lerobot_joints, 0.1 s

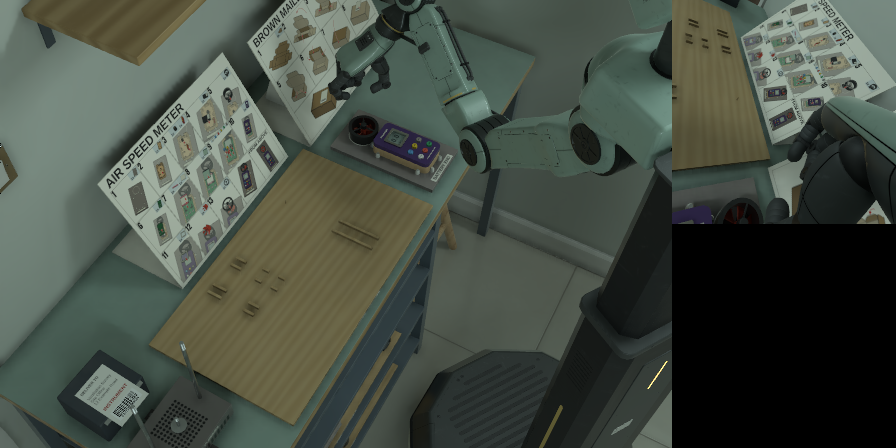R joints 0 37 86 39 -110 -63, 663 123 948, 1 0 -100, 17 99 0, 28, tips 22 23 129, 22 90 131, 8 52 89, -13 49 79. Torso joints 612. Base. Camera -491 779 2288, 52 -27 -81, -47 -88 -1
{"j1.pos": 0.1, "j2.pos": 36.6, "j3.pos": 86.4, "j4.pos": 39.2, "j5.pos": -110.2, "j6.pos": -62.5, "grip.pos": 25, "thumb_x.pos": 21.5, "thumb_y.pos": 23.4, "thumb_z.pos": 128.7, "index_x.pos": 21.8, "index_y.pos": 89.6, "index_z.pos": 130.5, "middle_x.pos": 8.1, "middle_y.pos": 52.3, "middle_z.pos": 89.3, "ring_x.pos": -13.3, "ring_y.pos": 48.7, "ring_z.pos": 79.2, "t1.pos": 612.4, "forward.pos": 0.0, "left.pos": 0.0, "turn_left.pos": 0.0}

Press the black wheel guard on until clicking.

{"j1.pos": 0.3, "j2.pos": 35.6, "j3.pos": 88.4, "j4.pos": 39.7, "j5.pos": -111.4, "j6.pos": -61.8, "grip.pos": 25, "thumb_x.pos": 21.9, "thumb_y.pos": 23.0, "thumb_z.pos": 129.2, "index_x.pos": 21.8, "index_y.pos": 89.7, "index_z.pos": 130.5, "middle_x.pos": 7.4, "middle_y.pos": 52.4, "middle_z.pos": 89.2, "ring_x.pos": -13.3, "ring_y.pos": 48.5, "ring_z.pos": 78.5, "t1.pos": 612.4, "forward.pos": 0.0, "left.pos": 0.0, "turn_left.pos": 0.0}
